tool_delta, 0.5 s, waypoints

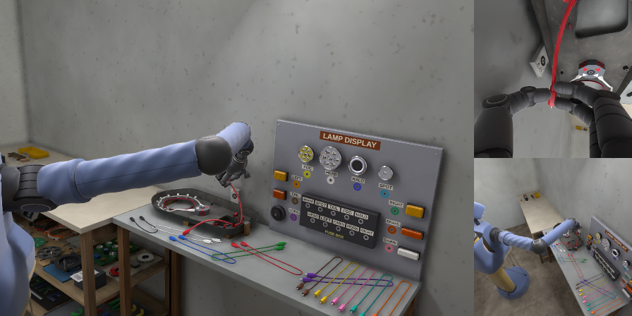R -10 643 1846, -23 78 58, -79 20 -58, 4, tips 0 -15 159, 15 11 161, -15 13 161. Base. Camera 832, 1 28 96, 100 -4 0

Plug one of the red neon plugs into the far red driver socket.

R506538558483508449496t500519488i500484490m500484491 B500500500
